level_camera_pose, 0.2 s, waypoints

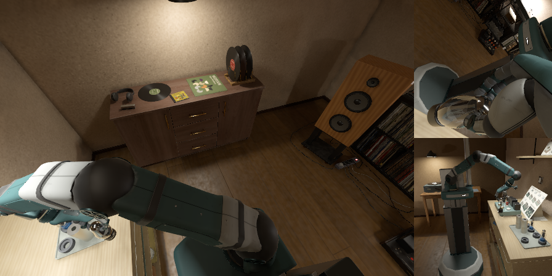R -375 633 161, 3 98 -21, 99 0 15, 28, tips 16 24 124, 22 67 125, 4 67 125. Base. Camera 1704, 0 75 66, 100 0 0
R406658290503598479599500515028t500500500i500500500m500500500 B500500500

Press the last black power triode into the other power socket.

R406658290503598479599500515014t502523493i498485496m500492497 B495500500
